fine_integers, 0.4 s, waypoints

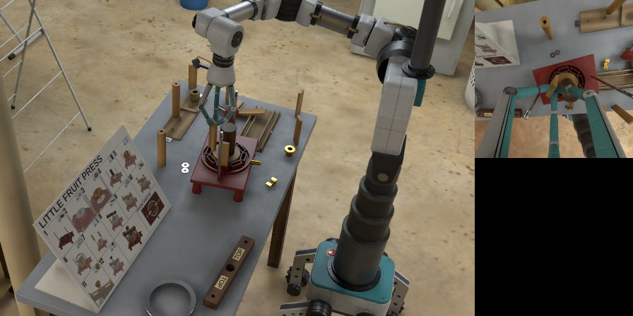R 523 143 228, 5 5 -100, -64 -77 -7, 5, tips 0 -14 199, 3 4 199, -6 4 198. Base. Camera 119 1560 1378, 17 -73 -66, -96 -28 7
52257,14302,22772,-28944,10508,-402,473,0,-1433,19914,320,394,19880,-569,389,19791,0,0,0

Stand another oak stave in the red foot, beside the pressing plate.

52285,14286,19497,-28911,10514,-426,18,0,-335,19581,-860,-509,19334,457,-271,19341,15,-40,0
